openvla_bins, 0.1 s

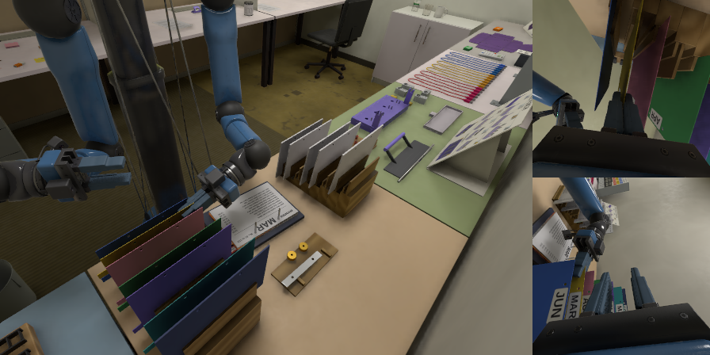R -287 -13 557, 98 -10 17, 4 -73 -68, 32. L -181 81 643, -70 63 -34, 71 55 -44, 5. Base. Camera 656, 5 -73 -68

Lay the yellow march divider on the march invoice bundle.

128 128 128 128 128 128 87 129 125 125 128 128 128 1 128 128 128
